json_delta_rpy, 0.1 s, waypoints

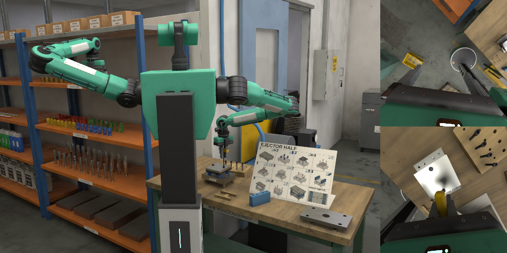R 427 -188 180, 0 1 -100, 59 -81 0, 15. L 301 504 643, 0 0 -100, 0 -100 0, 110. Base. Camera -1424 -196 773, 97 11 -22, 10 -99 -4

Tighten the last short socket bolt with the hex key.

{"right": {"position": {"x": 0.0, "y": -1.0, "z": 0.4}, "rotation": {"roll": -0.3, "pitch": -0.2, "yaw": -54.2}, "grip": 0.00}, "left": {"position": {"x": 0.0, "y": 0.0, "z": -0.2}, "rotation": {"roll": 0.0, "pitch": -0.1, "yaw": 0.0}}, "base": {"forward": 0.4, "left": 0.7, "turn_left": 0.0}}
